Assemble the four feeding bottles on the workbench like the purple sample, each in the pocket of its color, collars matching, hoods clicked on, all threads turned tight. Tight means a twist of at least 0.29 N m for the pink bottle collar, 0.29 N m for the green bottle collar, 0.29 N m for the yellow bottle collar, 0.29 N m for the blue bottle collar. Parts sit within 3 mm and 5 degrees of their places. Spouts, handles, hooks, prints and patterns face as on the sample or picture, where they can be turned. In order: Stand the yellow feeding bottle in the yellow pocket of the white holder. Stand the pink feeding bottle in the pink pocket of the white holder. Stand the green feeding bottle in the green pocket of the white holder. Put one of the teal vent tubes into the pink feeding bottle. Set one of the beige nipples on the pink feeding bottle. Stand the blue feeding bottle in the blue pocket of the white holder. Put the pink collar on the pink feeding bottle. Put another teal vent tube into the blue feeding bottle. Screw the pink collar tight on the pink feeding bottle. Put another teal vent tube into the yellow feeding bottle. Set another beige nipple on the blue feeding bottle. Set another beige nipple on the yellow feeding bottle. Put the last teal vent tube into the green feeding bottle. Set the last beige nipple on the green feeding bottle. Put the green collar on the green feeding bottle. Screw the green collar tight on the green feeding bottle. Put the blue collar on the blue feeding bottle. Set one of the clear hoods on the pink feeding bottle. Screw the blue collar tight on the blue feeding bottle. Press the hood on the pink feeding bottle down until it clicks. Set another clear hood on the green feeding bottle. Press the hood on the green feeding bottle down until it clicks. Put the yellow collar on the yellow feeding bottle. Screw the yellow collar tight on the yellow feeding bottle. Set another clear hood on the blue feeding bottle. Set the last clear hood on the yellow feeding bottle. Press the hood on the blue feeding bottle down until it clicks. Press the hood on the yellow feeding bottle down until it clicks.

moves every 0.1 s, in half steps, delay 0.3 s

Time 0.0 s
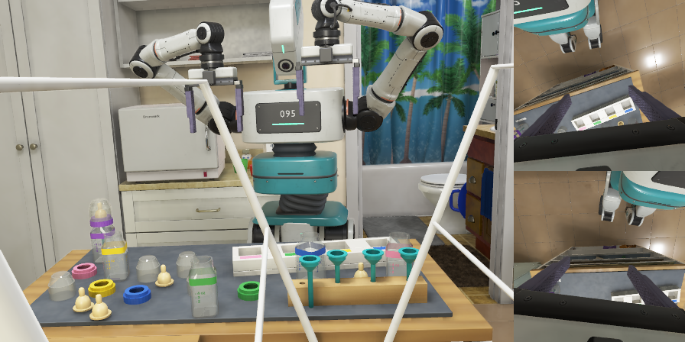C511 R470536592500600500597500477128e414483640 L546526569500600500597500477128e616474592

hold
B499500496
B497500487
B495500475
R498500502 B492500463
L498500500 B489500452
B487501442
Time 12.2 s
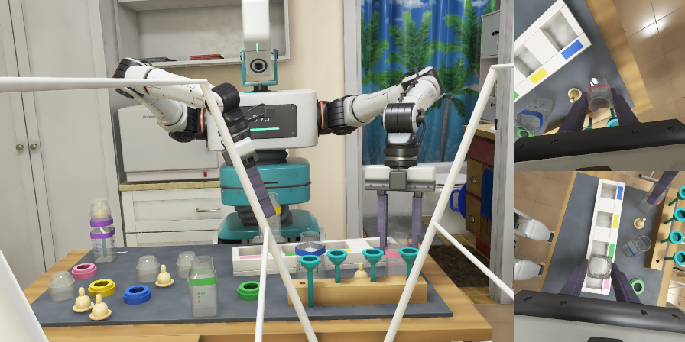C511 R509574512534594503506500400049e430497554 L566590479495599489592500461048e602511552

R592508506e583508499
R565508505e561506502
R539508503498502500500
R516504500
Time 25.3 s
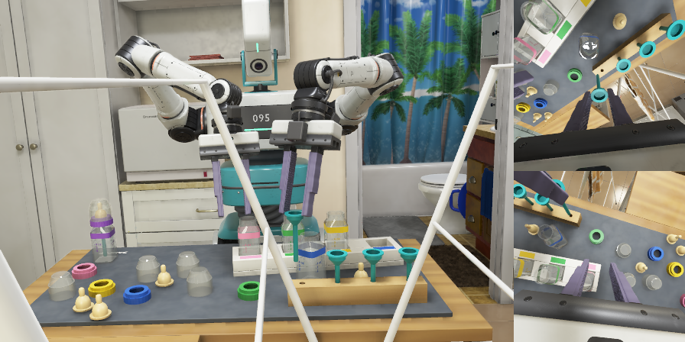C511 R481572498504594466401501490046e423484564 L513563471481594471584500446036e576500546

R391524452498496500500 L448460598
R391524452500496502500 L450472593
R391526454500496502500 L455484585e483468522
R391526454498494500500 L469502559
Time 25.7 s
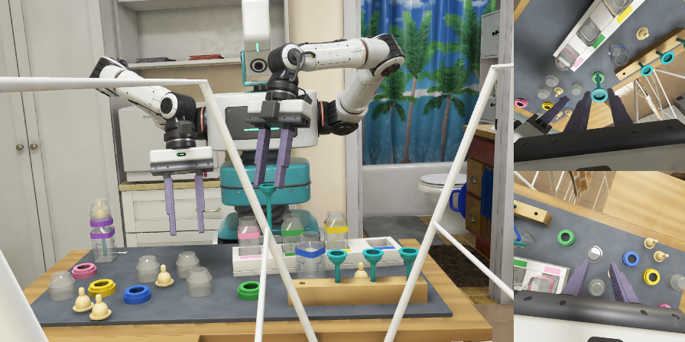C511 R457578487505594466401501486046e405496564 L502554492481594471584500446036e577489553

R393524454498494500500 L482514533
R397524455 L492514513
R408522460500496502500
R432514471
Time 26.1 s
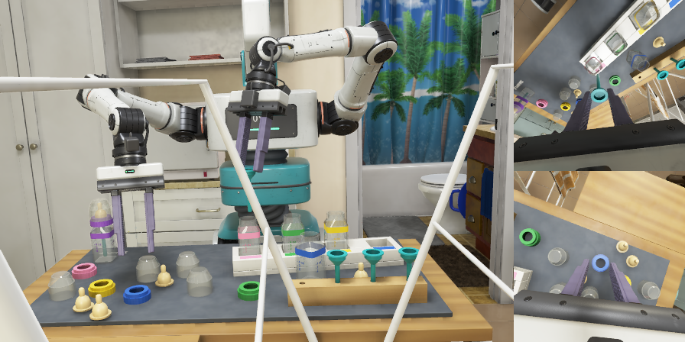C511 R433584477506594467402500482046e396506566 L492550510481594471584500446036e574482557

R459508481498498500500
R483504490
hold
hold
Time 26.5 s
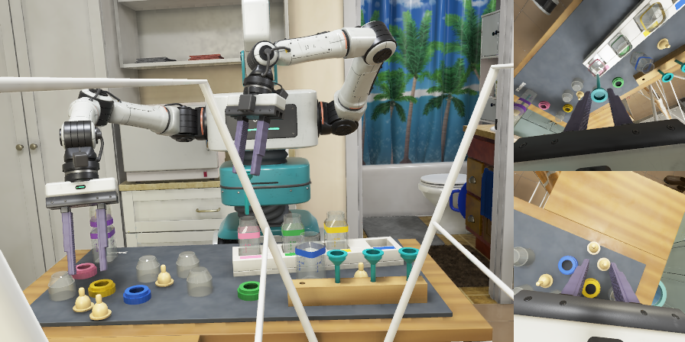C511 R412588468507594467402500479046e394515564 L491552511481594471584500446036e574482557

hold
R500514500 L500510498
R500530500 L497524496
R500548500 L496542497
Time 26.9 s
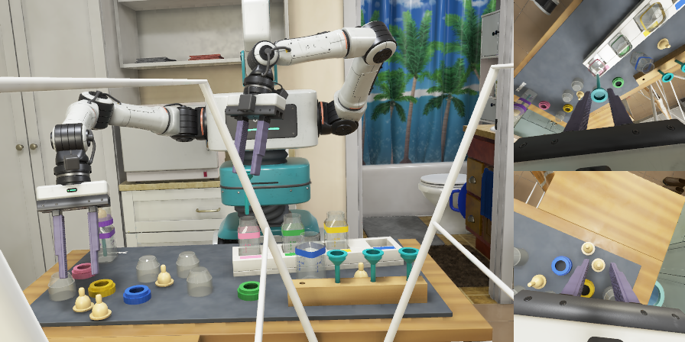C511 R411589468507594467402500479046e394515564 L491552511481594471584500446036e574482557

R500558500 L498556498
R500548498e505514493 L500564500e494514489
R500530500500500500478 L500564500
R500512500 L500560502
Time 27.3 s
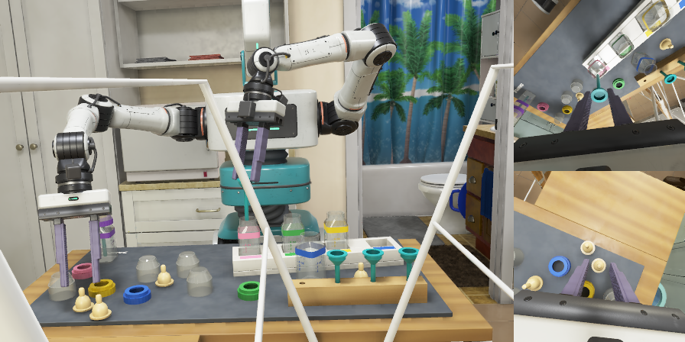C511 R411595468507594467402500479046e394518563 L491557511481594471584500446036e574484556

R500506500 L500552502
L500538500
L500522500
L502512500
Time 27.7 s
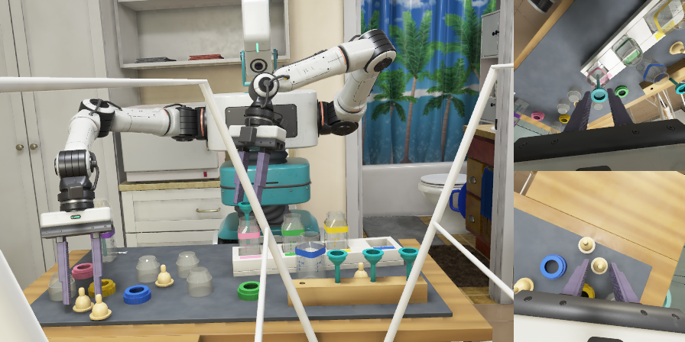C511 R411602467507594467402500479046e395520562 L491571511481594471584500446036e572488553

L500508500500500500515
hold
L500508500
hold
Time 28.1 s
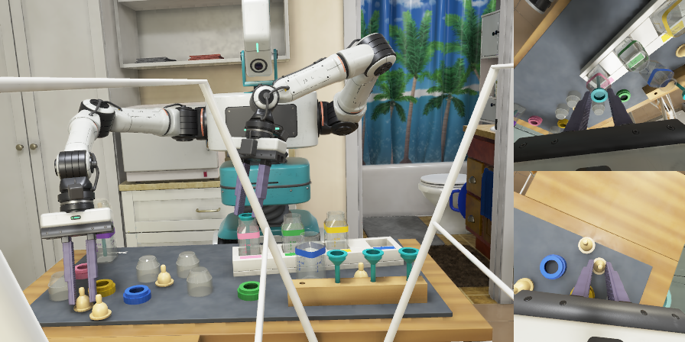C511 R411602467507594467402500479025e395520562 L491576511481594471584500446036e572490551

hold
hold
hold
hold
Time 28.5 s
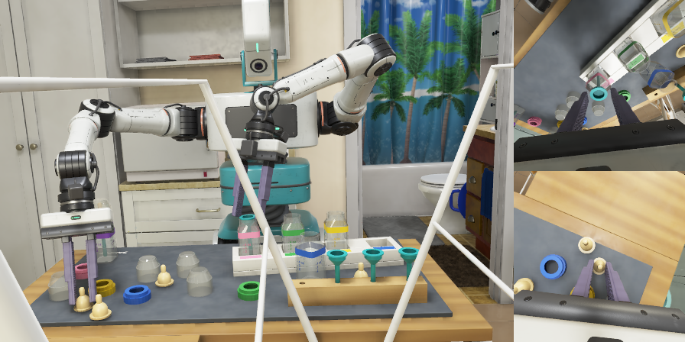C511 R411603467507594467402500479025e395520562 L491577511481594471584500446051e572490551

hold
R504488503 L500486498
R515474510500502500500 L504472497e503488508
R537462523500504500500 L515466490504504497500e511492507
R560456539500506500500 L531468478509506495516
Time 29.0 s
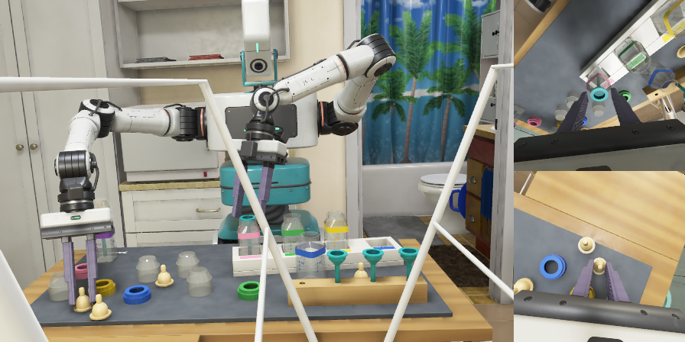C511 R411603467507594467402500479025e395520562 L491577511481594471584500446051e572490551

R577454548500506500500e487466522 L553482461515510490500
R588456555500508500500e492470517 L571498444516514486500
R590460557502508500500e506460511 L580512437518516484500
R590460557502508500500e517456504 L584518436520516483500
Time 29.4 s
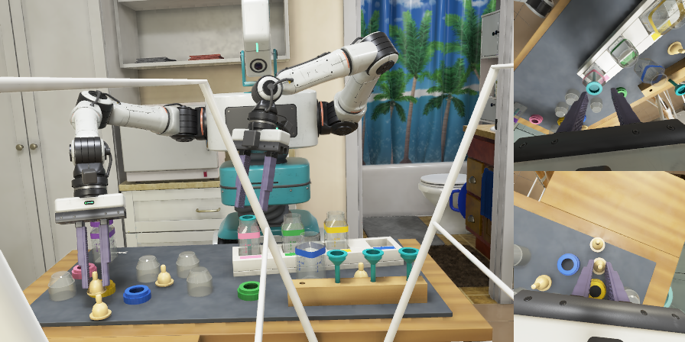C511 R421594474506594466402500483025e392512566 L496570507483596476582501443053e576491551

R590462557502508500500 L581520439518516484500
R590462557502508500500 L570518446516514484500
R590462559502510500500 L549512461511510489500
R590460559502510498500 L529508476505506491500
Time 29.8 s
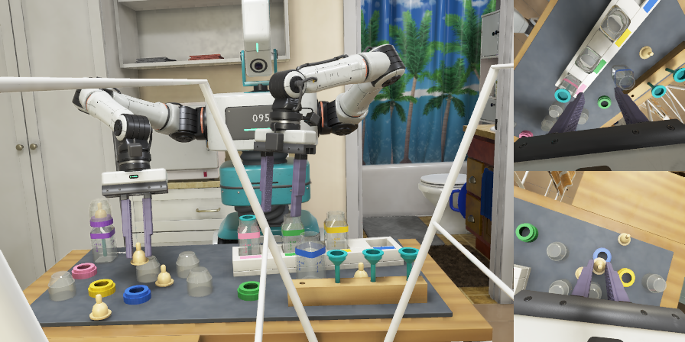C511 R441584486503594465401499489025e395503568 L513573494492599493575501433067e575500546

R590460559502508498500 L513502488
R590462557500508500500e554454495
R592462556500508500500e562452494
R592462556502508500500e562458496 L502500500
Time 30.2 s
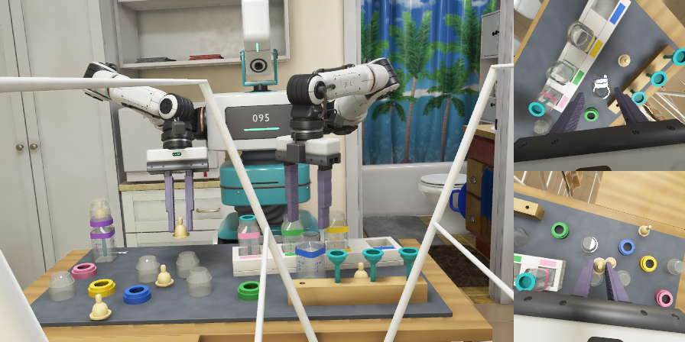C511 R461576499501594466400500496025e403494567 L523575486500600501570501429067e571505544

R584468553502508500500
R575474549502506500500
R557480535500504498500
R535488522
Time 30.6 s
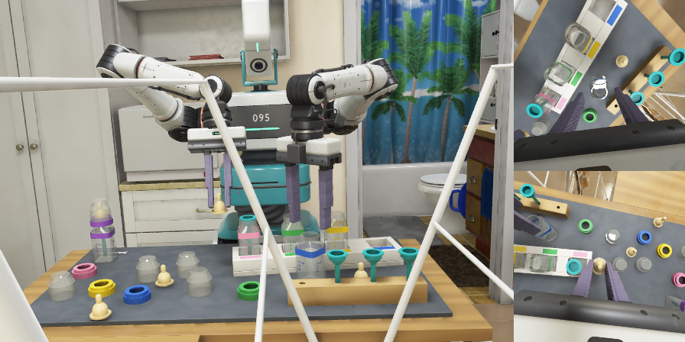C511 R478568510499594465400500501025e414486566 L523575486500600500570500429067e571505544

R515494510502502500500
hold
hold
hold
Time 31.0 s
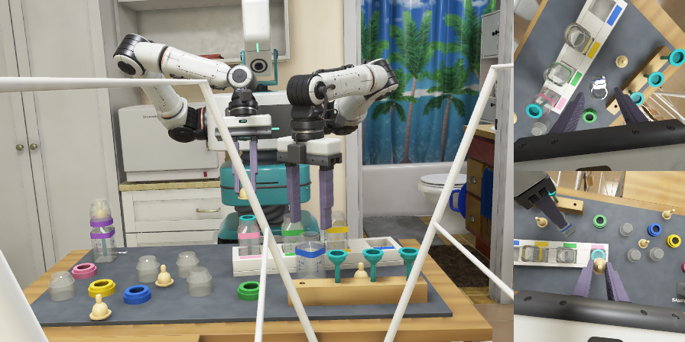C511 R491564518498594465400500505025e424482566 L523575486500600500570500429067e571505544

hold
hold
R499506492 L498510498
R497512480 L498520498
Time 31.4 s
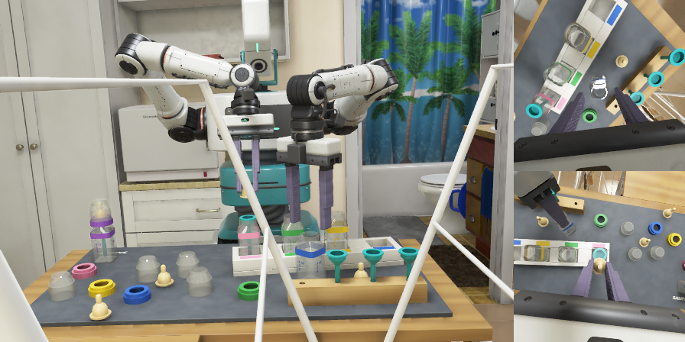C511 R491564519498594466400500505025e424482566 L523575486500600500570500429067e571505544

R498518470 L498536500e499510496
R500524466 L500548500e501514496
R501530474 L500550500e503520494
R500534488 L500544498e503520494
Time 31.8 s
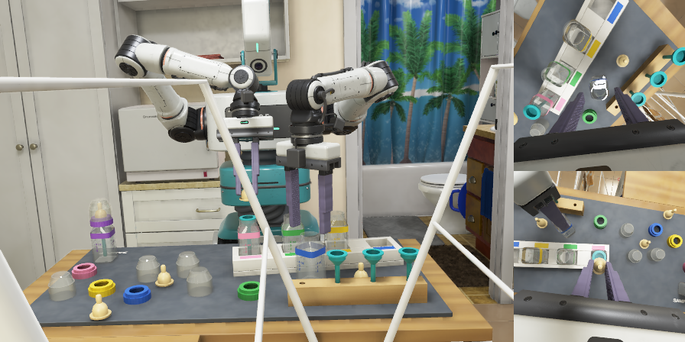C511 R491565516498594466400500505025e424483565 L523578486500600500570500429067e571506543

R499528496498500498500 L500532500e501512496
R500520500 L498520502500500500478
R498512500 L498510500
R500506500500500500516
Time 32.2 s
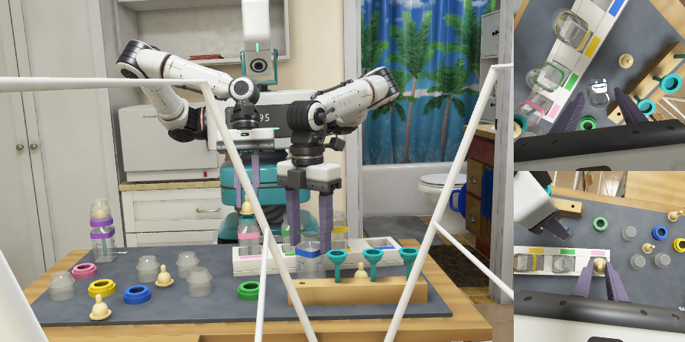C511 R491573511498594466400500505025e426486561 L523589486500600500570500429067e572510542

hold
L500500500
hold
hold
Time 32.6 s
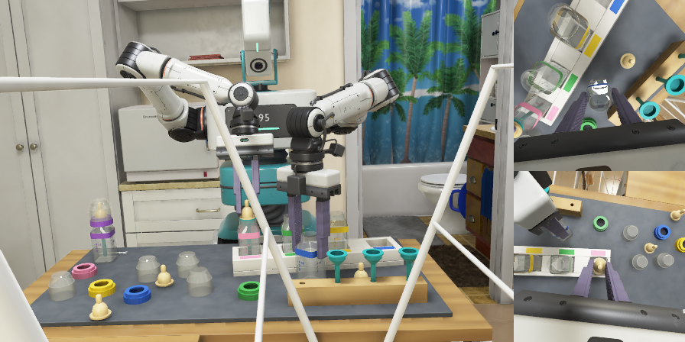C511 R491574511498594466400500506033e426487561 L523590486500600500570500429048e571511542

hold
R500486500 L504486501500502500500
R500468500 L511468507500504500500
R496446501 L524442517500512500500
R486436502502500502500 L538422529500520500500
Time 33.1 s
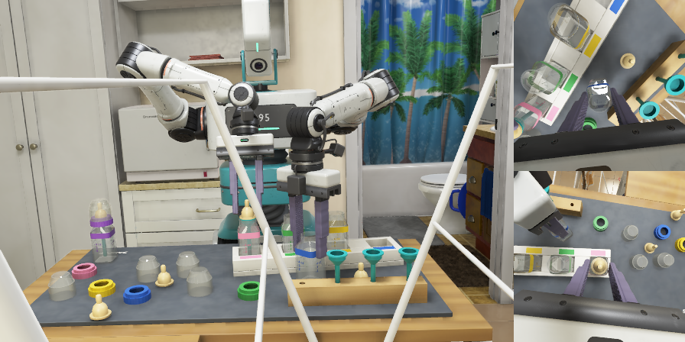C511 R491574511498594466400500505041e426487561 L523590486500600500570500429048e571511542

R462448501504500501500 L551410536500524500500e559450533
R434476501506500499531 L560410541502528500500e560452539
R409504500510500499500e428512524 L562412542502530500500e562460540
R395524500512500500500 L562420544502532500500e562468542
